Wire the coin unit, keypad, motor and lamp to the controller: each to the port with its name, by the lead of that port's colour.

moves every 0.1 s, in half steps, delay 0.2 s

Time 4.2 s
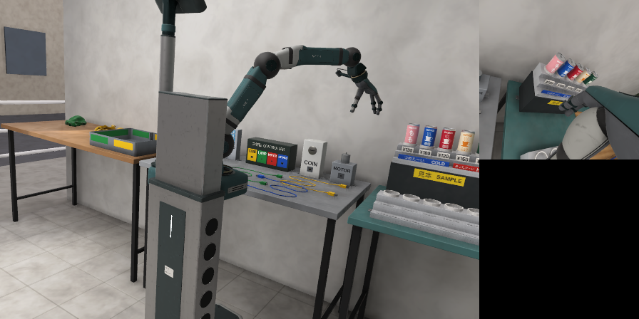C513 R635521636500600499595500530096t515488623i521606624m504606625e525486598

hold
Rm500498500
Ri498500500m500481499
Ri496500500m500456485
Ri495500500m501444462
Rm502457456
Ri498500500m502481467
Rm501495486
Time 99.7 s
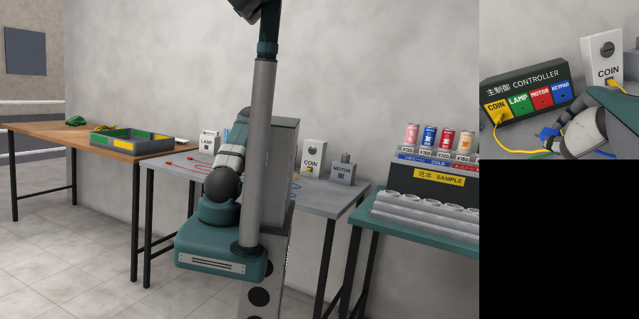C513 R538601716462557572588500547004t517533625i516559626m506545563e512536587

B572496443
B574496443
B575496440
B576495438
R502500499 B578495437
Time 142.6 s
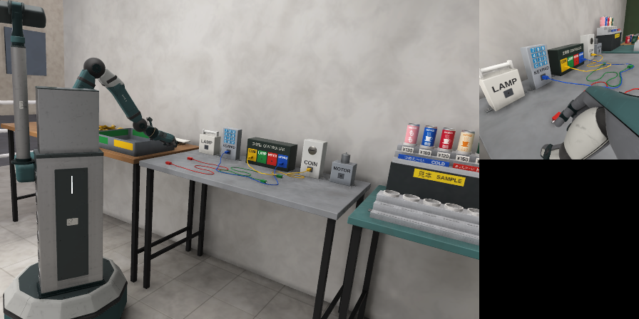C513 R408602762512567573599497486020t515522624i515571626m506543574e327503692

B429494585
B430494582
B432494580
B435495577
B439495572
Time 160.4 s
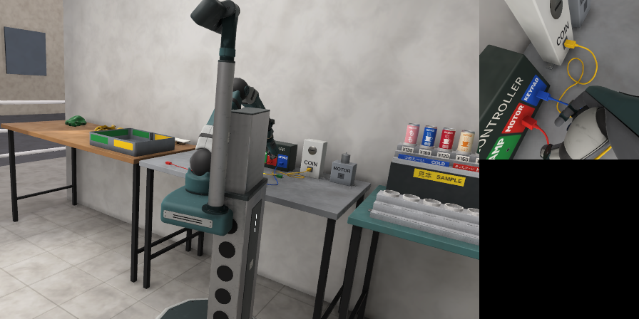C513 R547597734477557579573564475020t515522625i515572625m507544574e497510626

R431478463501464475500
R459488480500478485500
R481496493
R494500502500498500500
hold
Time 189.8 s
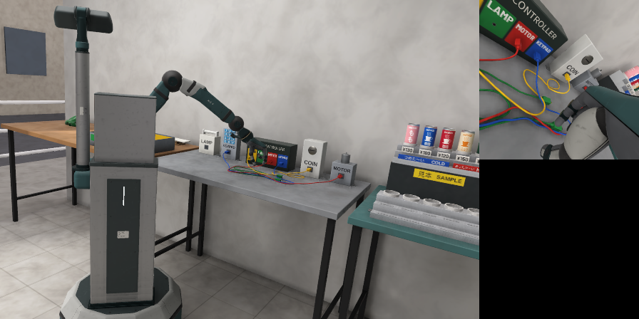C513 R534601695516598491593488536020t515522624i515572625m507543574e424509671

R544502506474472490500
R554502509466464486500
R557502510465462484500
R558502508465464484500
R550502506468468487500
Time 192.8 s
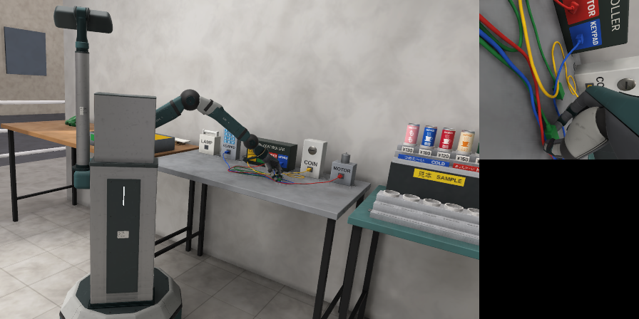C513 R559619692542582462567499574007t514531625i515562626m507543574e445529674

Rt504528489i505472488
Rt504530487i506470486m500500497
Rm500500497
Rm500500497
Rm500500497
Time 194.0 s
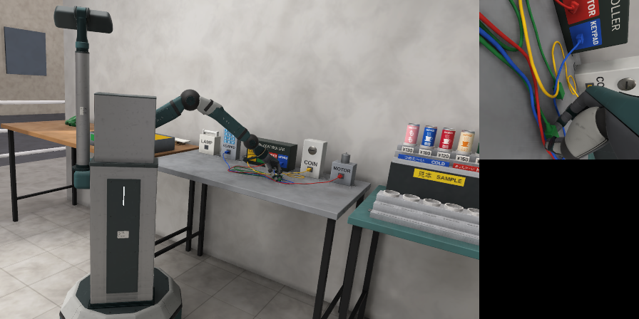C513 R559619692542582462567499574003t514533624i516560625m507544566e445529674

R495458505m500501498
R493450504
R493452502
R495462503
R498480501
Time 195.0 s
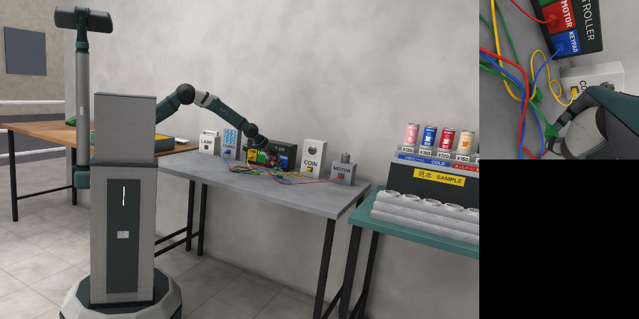C513 R558605694542583463567499574004t514533624i516560626m507545562e440523674

R460488530491486504500
R439482547488480505500
R427478559486476504500
R421478565484472506500
R419478567484470506500
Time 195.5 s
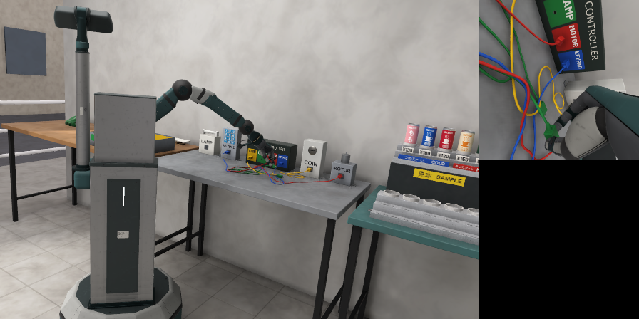C513 R549602701545581462559505581004t514533624i516560626m507545562e435519675

R419478567484470506500
R418480568484468506500
R418484570484468504500
R417488572484466504500
R415492574484466504500
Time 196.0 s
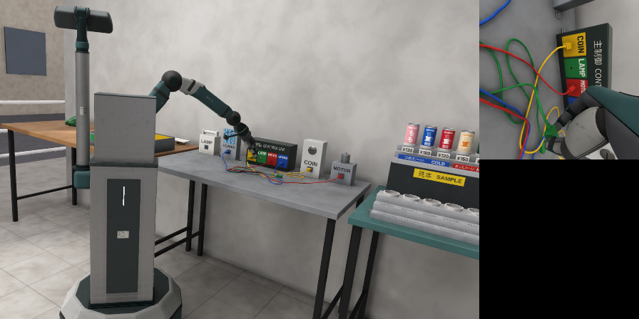C513 R530597716551578463537519591004t514533624i516560626m507545562e422510679

R414498576484464504500
R412502577485464502500
R411506579485464502500
R411508579487462501500
R413510579487462501500
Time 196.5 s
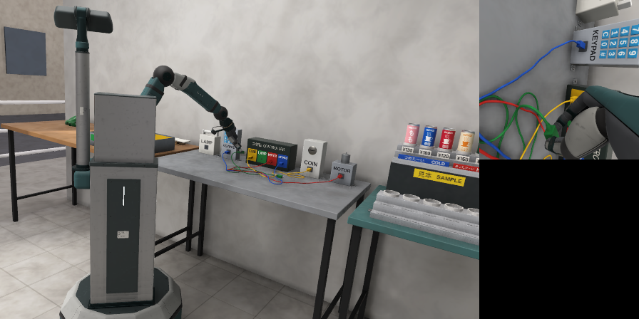C513 R509596734560574470508532594004t514533624i516560626m507545562e412505682

R413510581487462501500
R411510581487462501500
R411510579487460501500
R411508579486460498500
R411510579488460499500
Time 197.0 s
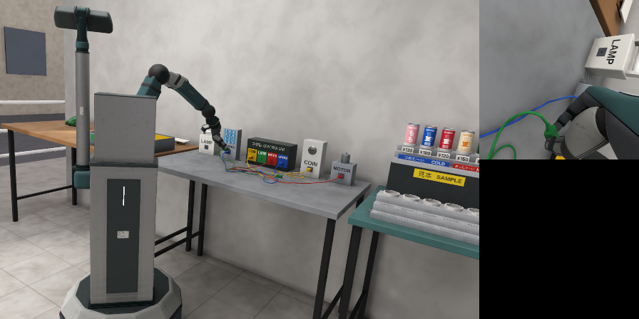C513 R485598756569571485474545586004t514533624i516559626m507545562e405504687

R411510579488460499500
R411510579488460499500
R411510579488460499500
R411510579488462497500
R412510577488462497500
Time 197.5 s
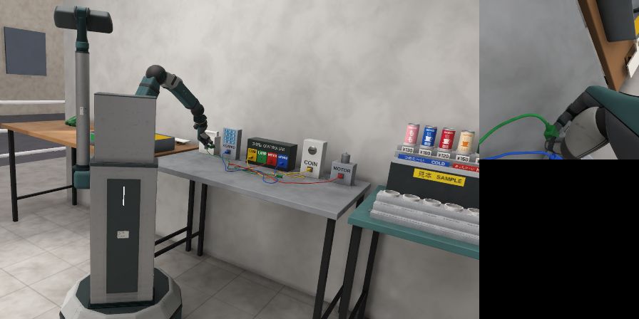C513 R464601777573568502447555565004t514533624i516559625m507545562e400505693

R416512578490462497500
R425516575490466497500
R455528562494478498500
R486536550498490499500
R504536537
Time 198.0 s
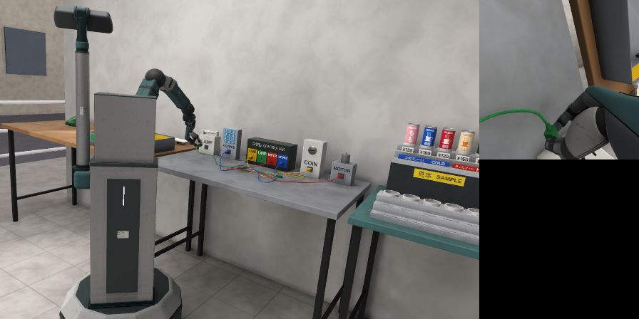C513 R444604796572567519432561540004t514533624i516560625m507545562e397509704

R508528525
R505516512
hold
hold
hold
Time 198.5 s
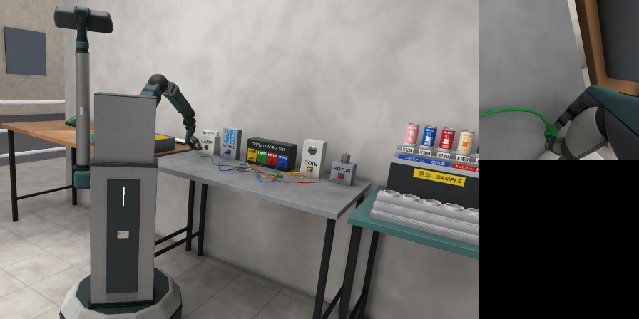C513 R445611803571567520431562538004t514533624i516559625m507545562e399515712

R507498510502500499500
R515496519505500497500
R520494524505500497500
R518494524505502497500
R515496521
R510498515
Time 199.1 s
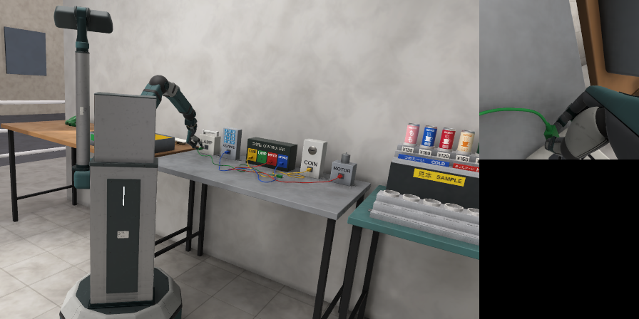C513 R447610806572566521432562540004t514533624i516559625m507545562e400517714

R506500508
hold
hold
hold
R499498502498500501500
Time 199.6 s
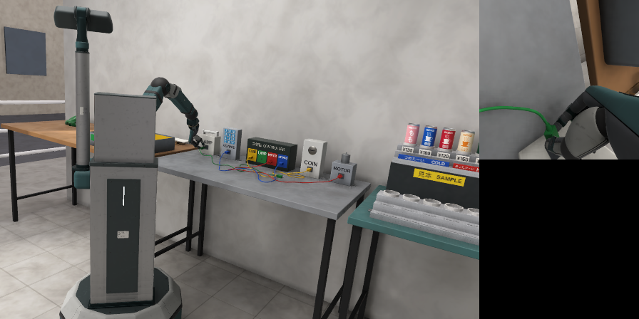C513 R450610810573565522433561541004t514533624i516559625m507545562e401519716

R501498504495502503500
R502500507
R504500507
R504500507
R506500508
R504500507
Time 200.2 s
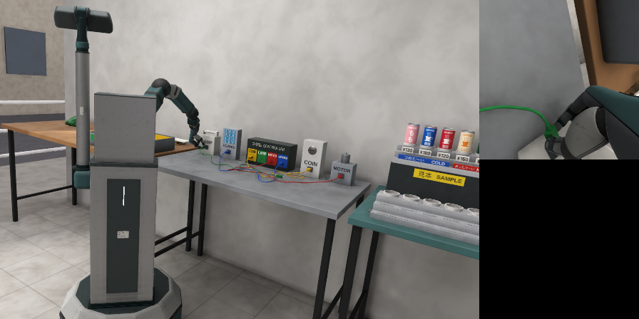C513 R450610811572567520432561540004t514533624i516559625m507545562e401520717

hold
hold
hold
R510500509t504533485i506468484
R516498517
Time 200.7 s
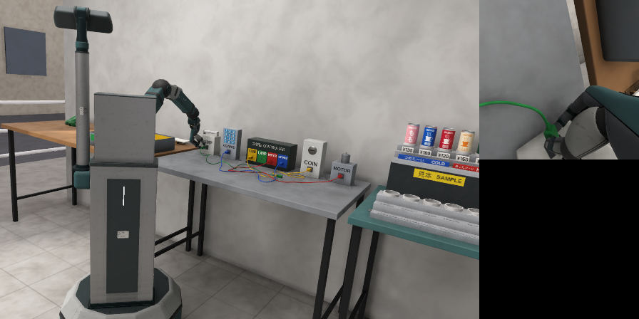C513 R450610812572567520432561540004t515533624i516560625m507545562e402521718

R521498521i506467483
R521498521t504533485
R518496518
hold
R515498513502500499500
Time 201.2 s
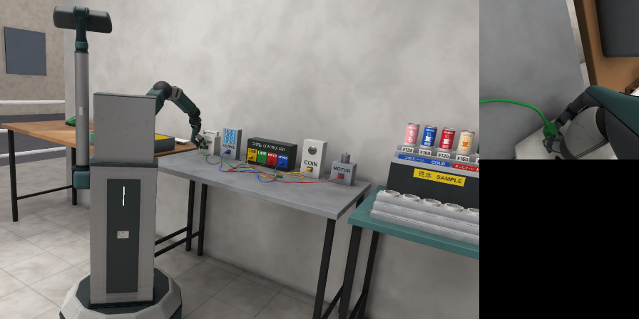C513 R452609814572567519432562540003t518535624i517561626m507545562e403524720

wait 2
R510500507
R503500505
R498500501
R494500498
hold
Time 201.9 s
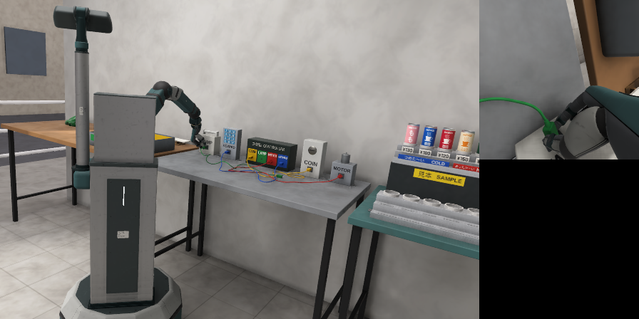C513 R452609814572567519432562540002t518535624i517561626m507545562e403523720

hold
R496498501500500500500t502525490i504473489
Rt501509497i501490497
Rt500499500i500501500
Rt500497500i500503500
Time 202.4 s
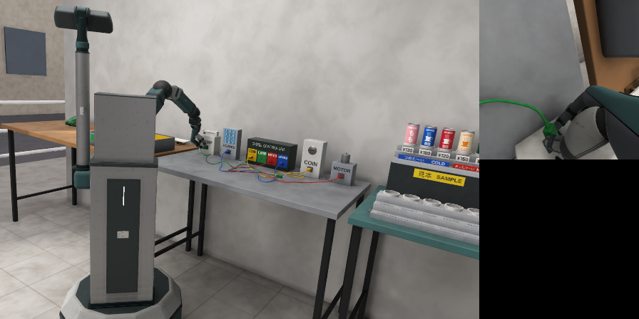C513 R452609814572567520432561540003t517534624i516561626m507545562e402523719

Rt500496500i500505500
R500498500t499489499i500512499m500499505
Rt499488499i500509499m500499506
Rt499493500i500505499m500500506
Ri499500500m499500506
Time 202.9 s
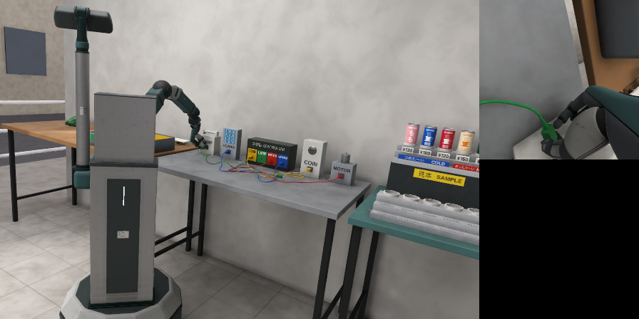C513 R451609814572567520432561540015t516526624i516569626m507544565e402523719

Rm499500506
Rt499501500
R496494499
R489486495
R478470490m500500501
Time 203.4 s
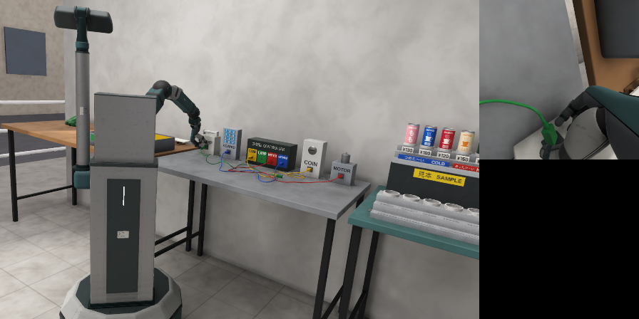C513 R451609814572567520432561540021t515522624i515572626m506543573e402523719

R468458483501502502500
R461456468509514507500
R463464454516526509500
R479484450525540513500
R496502455531550517500
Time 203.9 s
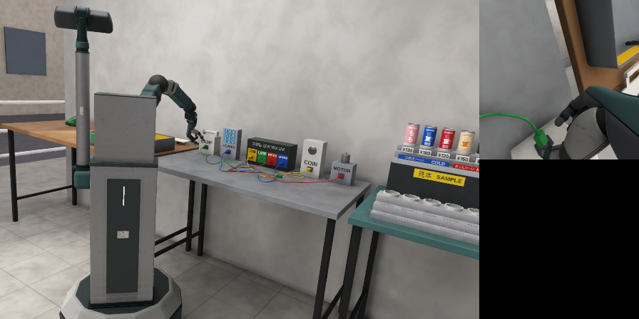C513 R444601809571568518433558547021t515522624i515572626m506543574e398516713

R506512464529546516500
R506510471523536515500
R503506482514520508500
R502502494505508504500
hold
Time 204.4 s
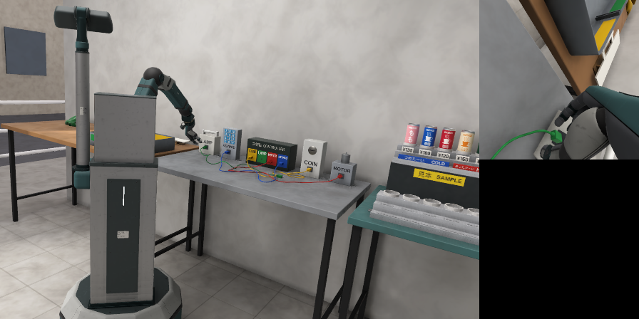C513 R443601798567574510450535579021t515522624i515572626m506543574e395508702

hold
hold
B500500494
B499500483
B498500469
R502500499 B497500458
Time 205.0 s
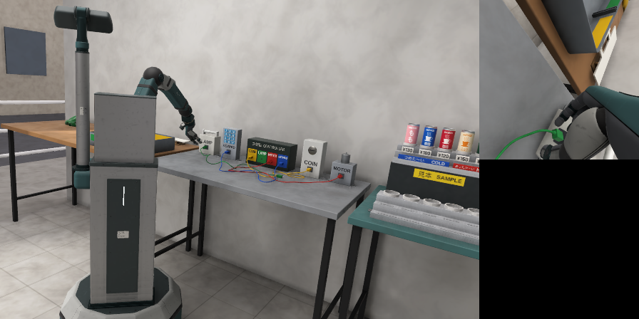C513 R444601798567574509451534580021t515522624i515572626m506543574e395507701

B497500447
B496500438
R500500498 B496500430
B495500424
B495500420
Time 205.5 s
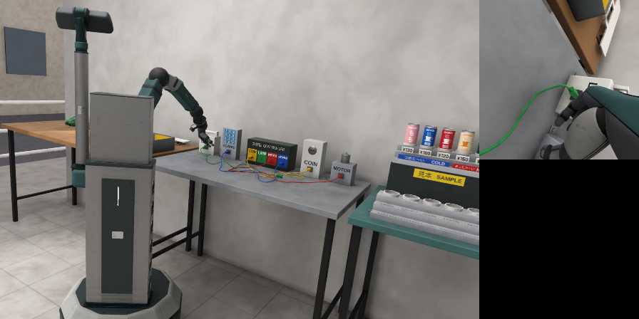C513 R464601787567574500462534586021t515522624i515572626m506543574e404507697

R502500500 B495500418
B495500417
B495500419
B496500424
B496500430
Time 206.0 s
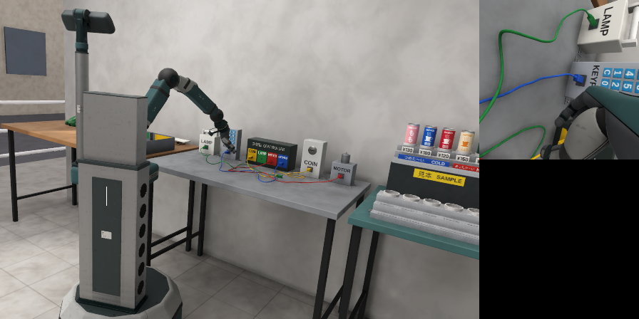C513 R503601753564574480490534593021t515522624i515572626m506543574e417507686

B496500438
B496500447
R498500501 B497500458
R499500503 B498500470
B499500482
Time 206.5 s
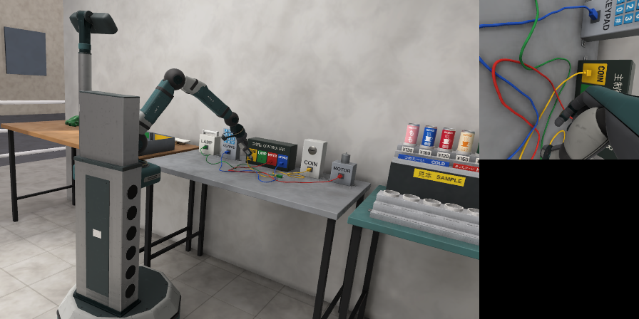C513 R525601718557574465513534593021t515522624i515572626m506543574e426507674

hold
R498500501
hold
hold
hold
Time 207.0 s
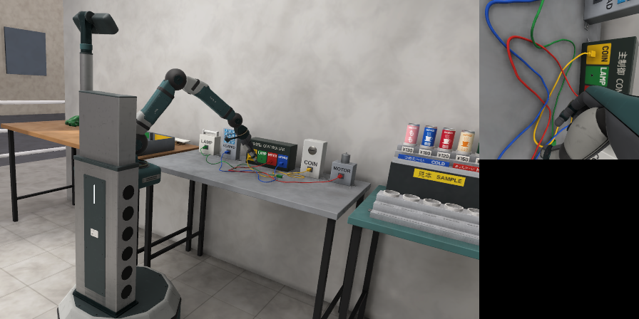C513 R529601709555574462518534592021t515522624i515572626m506543574e428507671

R528500506510512497500
R558500513522526495500
R591500519533538494500
R602498520541542492500
R597498518540540491500
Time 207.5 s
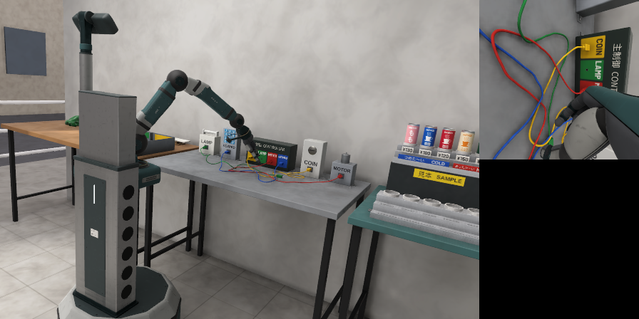C513 R532601710554575462524529593021t515522624i515572626m506543574e431509672

R577498515532530493500
R545498509520516494500
hold
R501500502
R498500501500500500500
